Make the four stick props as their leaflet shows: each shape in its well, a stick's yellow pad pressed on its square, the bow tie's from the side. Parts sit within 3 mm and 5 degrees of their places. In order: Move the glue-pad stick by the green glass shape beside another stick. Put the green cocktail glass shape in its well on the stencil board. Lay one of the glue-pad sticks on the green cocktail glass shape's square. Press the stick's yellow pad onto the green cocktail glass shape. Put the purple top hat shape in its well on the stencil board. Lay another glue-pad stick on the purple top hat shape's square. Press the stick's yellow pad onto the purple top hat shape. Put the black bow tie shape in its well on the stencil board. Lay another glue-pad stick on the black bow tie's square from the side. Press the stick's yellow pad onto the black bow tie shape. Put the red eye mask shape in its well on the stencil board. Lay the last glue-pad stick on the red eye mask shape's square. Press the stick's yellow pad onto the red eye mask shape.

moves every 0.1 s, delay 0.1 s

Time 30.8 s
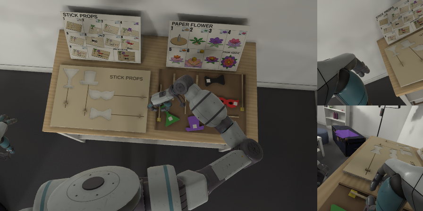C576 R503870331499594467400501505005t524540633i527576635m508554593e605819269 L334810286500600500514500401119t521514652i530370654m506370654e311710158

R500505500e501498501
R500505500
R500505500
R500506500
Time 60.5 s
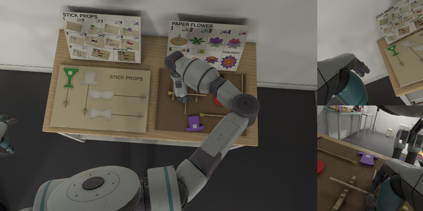C576 R541873356529596499494500400000t524546633i528570636m509554593e592779312 L334810286500600500514500401119t521514652i530370654m506370654e311710158

Rt500503500i500495500
Rt500504500i500496500
Rt500500499i500498499m500500499
Rt500501498m500500497
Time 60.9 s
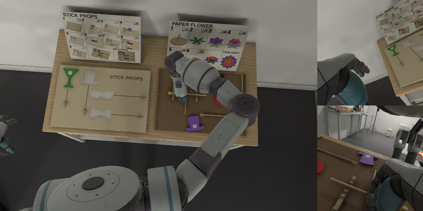C576 R541873356529596499494500400000t524547634i527568636m509554593e593779312 L334810286500600500514500401119t521514652i530370654m506370654e311710158

Rm500499496
Rt500503499i500497499m500500496
Rm500500496
hold
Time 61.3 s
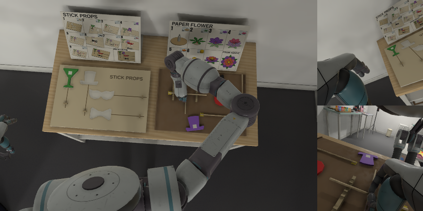C576 R541873356529596499494500400000t524547633i528566636m509554588e592779312 L334810286500600500514500401119t521514652i530370654m506370654e311710158

hold
R500499500
R500496500
R500492500
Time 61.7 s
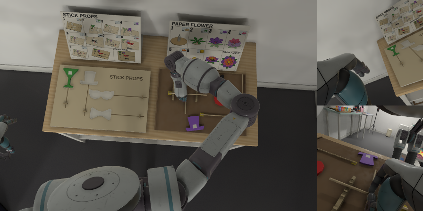C576 R541873356529596499494500400000t524547633i528566636m509554586e593779312 L334810286500600500514500401119t521514652i530370654m506370654e311710158

R500491500
R500491500
R500491500
R500493500
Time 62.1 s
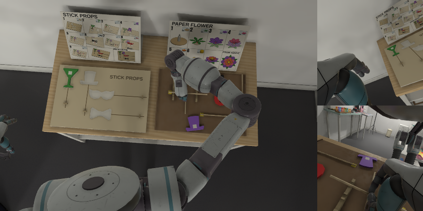C576 R541869356529596499494500400000t524547633i528566636m509554586e594778311 L334810286500600500514500401119t521514652i530370654m506370654e311710157

hold
R500499500
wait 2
R497494500e499495502
R492488500500502500500e498493503
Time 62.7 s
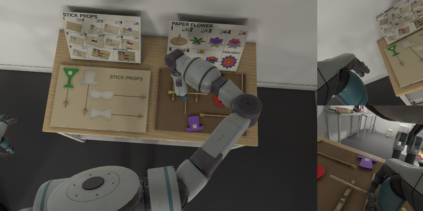C576 R541867356529596499494500400000t524547633i528566636m509554586e594777311 L334810286500600500514500401119t521514652i530370654m506370654e311710158

R482486501500505501500e494496506
R471489502499508501500e489501510
R459493503499511501500e482504515
R451497503500513501500e478507517
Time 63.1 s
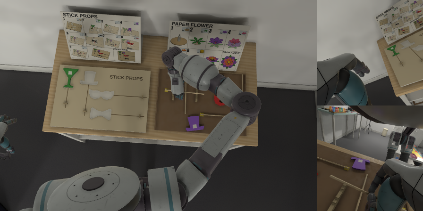C576 R529862356528596495482500402000t524547633i528566636m509554586e589776315 L334810286500600500514500401119t521514652i530370654m506370654e311710158

R446499503500514501500e476508517
R445500503500515501500e475509516
R445500503500515501500e475509515
R445500503500514502500e475509514
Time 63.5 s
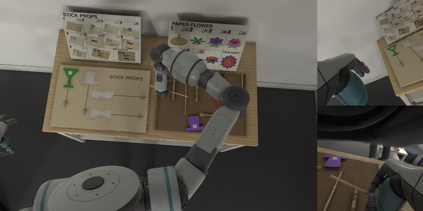C576 R508861358526596490464500407000t524547633i528566636m509554586e578780323 L334810286500600500514500401119t521514652i530370654m506370654e311710158

R445501503500514502500e476509513
R444500503501515502500e476507512
R445500503501515502500e476508511
R445499503501515502500e476507510
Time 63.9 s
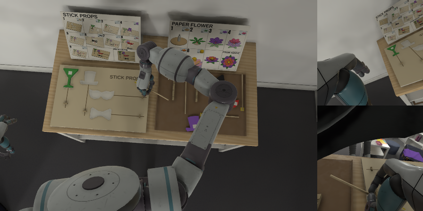C576 R484862359522596485445500417000t524547633i528566636m509554586e566783329 L334810286500600500514500401119t521514652i530370654m506370654e311710158

R445501502501515502500e476508509
R445500503501515502500e475507509
R445500503501515502500e475507509
R445500503501515502500e475507508
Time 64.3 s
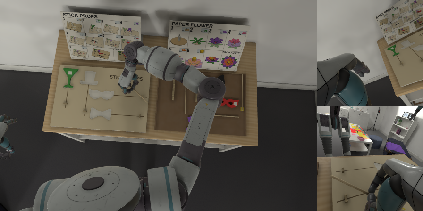C576 R460861360518597481428500431000t524547633i528566636m509554586e555786334 L334810286500600500514500401119t521514652i530370654m506370654e311710158

R445500502501515502500e474506507
R445500502501515501500e473505507
R445501503502515501500e473505506
R445501503502515502500e473504506
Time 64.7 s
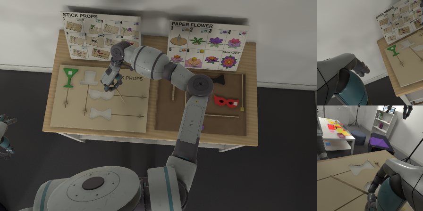C576 R436862361513597478414500448000t524547633i528566636m509554586e542788337 L334810286500600499514499401119t521514652i530370654m506370654e311710158

R445499503502515502500e472502505
R445500502502515501500e470502505
R445500502502515501500e469501505
R445501502502515502500e468500504
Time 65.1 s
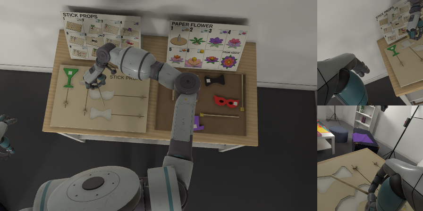C576 R408862363507597478404501471000t524547633i528566636m509554586e528789340 L334810286500600499514499401119t521514652i530370654m506370654e311710158

R445500503502515502500e467499503
R445500503502515501500e465498502
R448504502502514501500e465499501
R452506502502513501500e466499500
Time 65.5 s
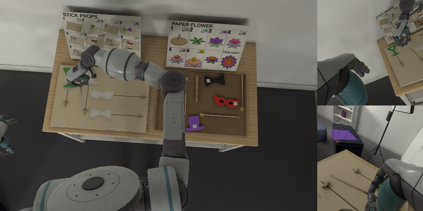C576 R387862364503597477401500490000t524547633i528566636m509554586e511788341 L334810286500600499514499401119t521514652i530370654m506370654e311710158

R462512502502510501500e472502498
R473517501502507501500
R486518501502505501500
R494514501
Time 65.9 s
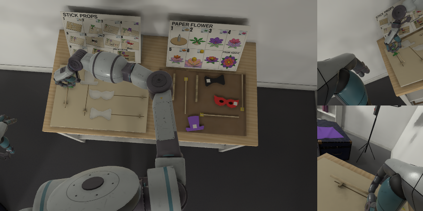C576 R372868364499598479400500504000t524547633i528566636m509554586e501790339 L334810286500600500514500401119t521514652i530370654m506370654e311710158

R499508501
hold
hold
hold
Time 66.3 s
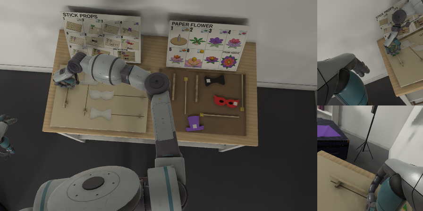C576 R371870365499598480400500505000t524547633i528566636m509554586e501791339 L334810286500600500514500401119t521514652i530370654m506370654e311710158

R500503499
R499505499501499500500
R499506499501499499500
R499505500
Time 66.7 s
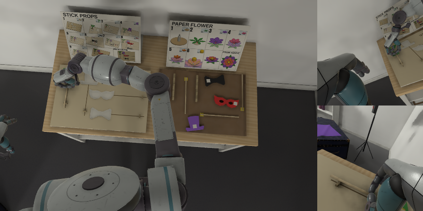C576 R371872364500598481400500504000t524547633i528566636m509554586e500792339 L334810286500600500514500401119t521514652i530370654m506370654e311710158

R499505500t501501500m500500499
R500505500
hold
hold
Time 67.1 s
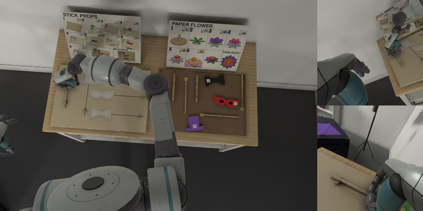C576 R371874364500598480400500504000t524547633i528566636m509554585e500793338 L334810286500600500514500401119t521514652i530370654m506370654e311710158

hold
R500501499500499500500
R499501499500498500500
R499500499500498500500
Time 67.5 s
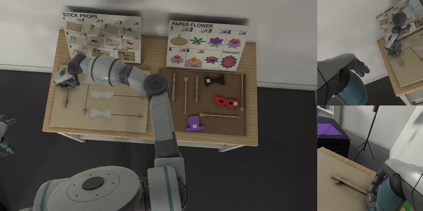C576 R371874364500598481400500502000t524547634i528566636m509554585e499793338 L334810286500600500514500401119t521514652i530370654m506370654e311710158

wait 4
Ri500499499
Rt500500499i500499500
Rt500499500i500501500
hold
Rt500498500i500502500
Ri500502500
Rt500495500i499505500
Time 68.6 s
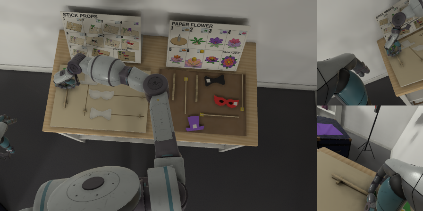C576 R371874364500598481400500501000t524545633i528568636m509554585e499793338 L334810286500600500514500401119t521514652i530370654m506370654e311710158

Rt500493500i499509500m500500504
Rt500495500m500500505
Rt500499500m500500506
hold
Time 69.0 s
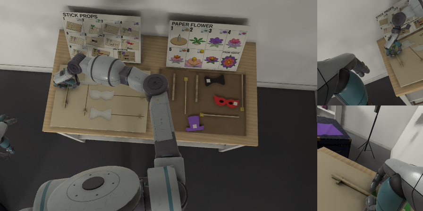C576 R371874364500598481400500501005t524539633i527577636m509554591e499793338 L334810286500600500514500401119t521514652i530370654m506370654e311710158

hold
R500498501
R500494502m500500501
R501491509t500505500i500496500e498493502
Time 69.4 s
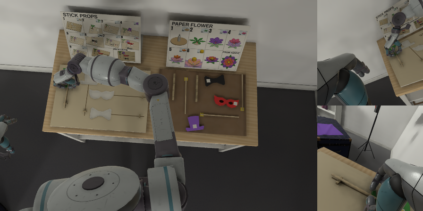C576 R371872364500598481400500501005t524540633i527577636m509554592e499793338 L334810286500600500514500401119t521514652i530370654m506370654e311710158

R502491521t500506500i501494500e493494501
R502494531e487498499
R502498537t500503500i501494500e482502497
R502502538t500503500i500495500e479503496
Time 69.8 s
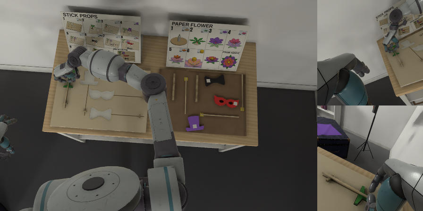C576 R372870376500598480400500501000t524546633i528570636m509554593e494792338 L334810286500600500514500401119t521514652i530370654m506370654e311710158

R502505535t500503500i500495500e476503494
R502505525t500504500
R501502511t500500499i500499499
Rt500502498i501497498m500500498
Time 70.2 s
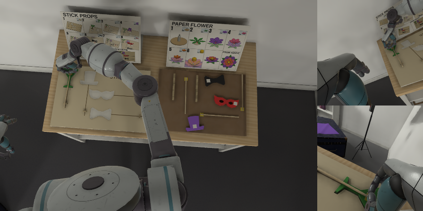C576 R373872387500598480400500501000t524548633i528566636m509554593e486793336 L334810286500600500514500401119t521514652i530370654m506370654e311710158

Rm500500496
Rt500502499
Rm500500496
Rm500500497
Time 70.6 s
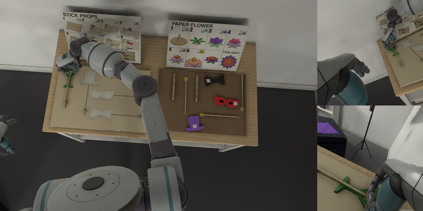C576 R373871387500598480400500501000t524549633i528565635m509554588e486793336 L334810286500600500514500401119t521514652i530370654m506370654e311710158

R500501500m500500497
R500502500
R500503500
R500504500
R500505500
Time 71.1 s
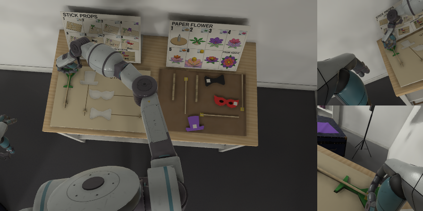C576 R373872387500598480400500501000t524549633i528565635m509554586e486793336 L334810286500600500514500401119t521514652i530370654m506370654e311710158

R500506500
R499507500
R499508500
R500508500
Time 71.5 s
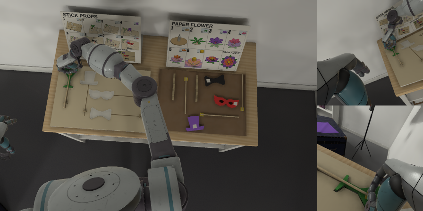C576 R373873387500598481400500501000t525549631i528565635m509554586e485794335 L335810286500600500514500401119t521514652i530370654m506370654e311710158

R500508500
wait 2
R501497499
R503486498i500498500
R508476497500501500500t500498501i499502500m500500501e523485510
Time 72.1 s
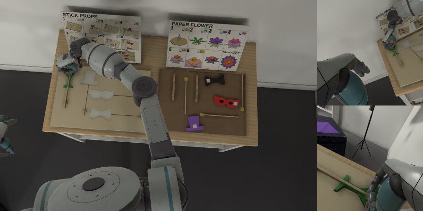C576 R373871387500598481400501501000t524549632i528565635m509554586e488793336 L334810286500600500514500401119t521514652i530370654m506370654e311710158

R517472494501503500500t500492501i498510500m500500505e536481512
R531478488501506500500t500488502i498515500m500500507e554484512
R543486482500508500500t500489501e566485509
R549495480500508501500t500494500e570487505
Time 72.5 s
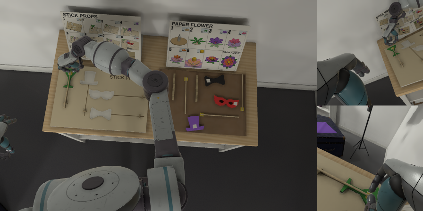C576 R385861382499599483400501510008t524538634i526579635m509554592e510785341 L334810286500600500514500401119t521514652i530370654m506370654e311710157

R550498480500509501500
R551501479500509500500
R551500479500509500500e560485493
R551500479500509499500
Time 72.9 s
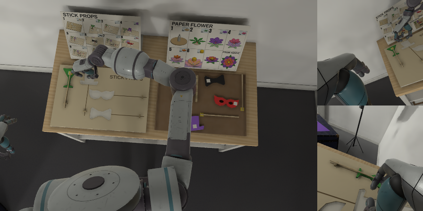C576 R407861373496599485403500523011t524536634i526581635m509554593e538779340 L334810286500600500514500401119t521514652i530370654m506370654e311710157

R551500479501509499500
R551502479500509499500
R551501480500509499500e552490482
R551500480501509500500e550491479
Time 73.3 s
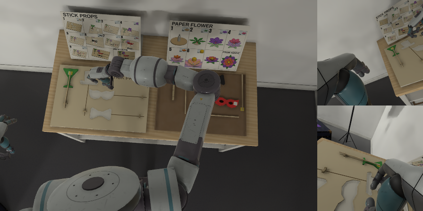C576 R429861364495599488407500537011t524536634i526581635m509554593e561774333 L334810286500600500514500401119t521514652i530370654m506370654e311710157

R551500479501509499500
R550501479500509499500
R550501479500509499500
R550501480500509499500e546499467
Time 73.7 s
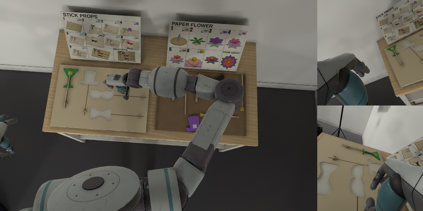C576 R448861356494599490412500548011t524536634i526581635m509554593e583773320 L334810286500600500514500401119t521514652i530370654m506370654e311710157

R550500480501509499500e544498464
R550501479501509498500e543499461
R551501479500510498500e541496459
R550501480500510499500e538495457
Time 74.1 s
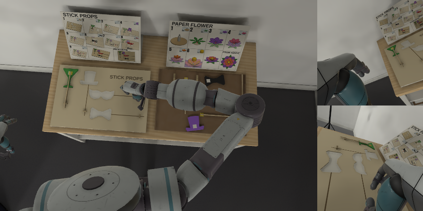C576 R470861347494600493420500560011t524536634i526581635m509554593e602772303 L334810286500600500514500401119t521514652i530370654m506370654e311710157

R550500480501509499500e536494454
R550501480501509498500
R550501480500509498500
R550501479500509499500
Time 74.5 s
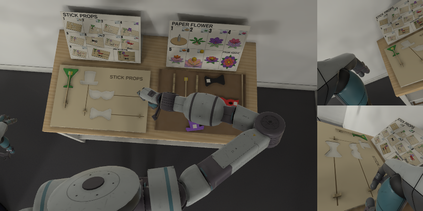C576 R492861338495600495430500571011t524536634i526581635m509554593e618770282 L334810286500600500514500401119t521514652i530370654m506370654e311710157

R550500479501509499500
R550500479500509498500
R550500480500509498500
R550501480500510498500
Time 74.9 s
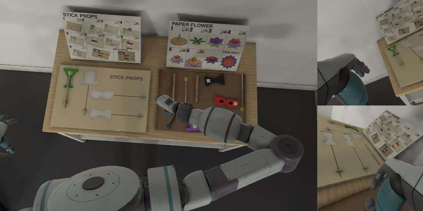C576 R514861329496600497441500580011t524536634i526581635m509554593e628764257 L334810286500600500514500401119t521514652i530370654m506370654e311710157

R550501480501510498500
R550501480501509499500
R550500480500509499500e506484443
R550500480500509498500
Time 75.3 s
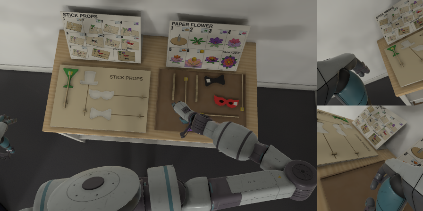C576 R539861319497600499454500589011t524536634i526581635m509554593e633756231 L334810286500600500514500401119t521514652i530370654m506370654e311710157

R549501480500509498500
R547506480500509498500
R543510483500509499500
R532517488500506499500
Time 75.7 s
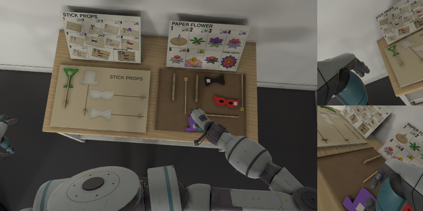C576 R559863311499600500467500594011t524536634i526581635m509554593e632749211 L334810286500600500514500401119t521514652i530370654m506370654e311710158

R521521493500504499500e499506490
R510520497
R504515499
R501508499
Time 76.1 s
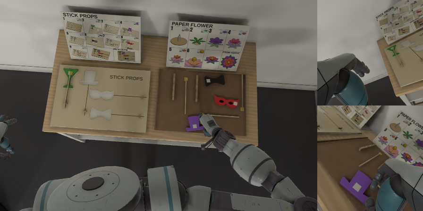C576 R565871308500600500470500595011t524536634i526581635m509554593e632751210 L334810286500600500514500401119t521514652i530370654m506370654e311710158

hold
hold
hold
R500503500
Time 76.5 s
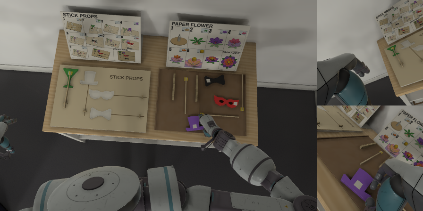C576 R565871308500600500470500595011t524536634i526581635m509554593e632751210 L334810286500600500514500401119t521514652i530370654m506370654e311710158

R500505500500501499500
R500507500
R500507500499501500500
R500507500
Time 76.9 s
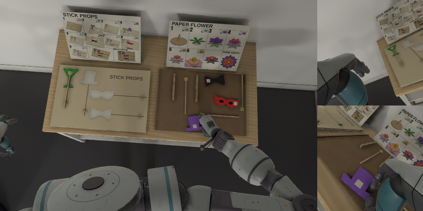C576 R566874308501600499471501596011t524536634i526581635m509554593e632753211 L334810286500600500514500401119t521514652i530370654m506370654e311710158

R500506500
hold
hold
hold
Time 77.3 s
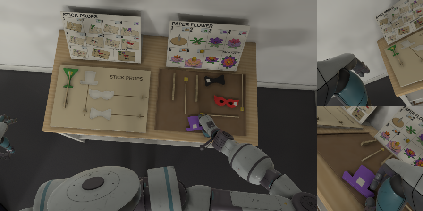C576 R566876308501600499472501596011t524536634i526581635m509554593e632754212 L334810286500600500514500401119t521514652i530370654m506370654e311710158

Rt500505500i500496500
Rt500506500i501495500
Ri501495500
Ri501495500
Rt500497500i500499500
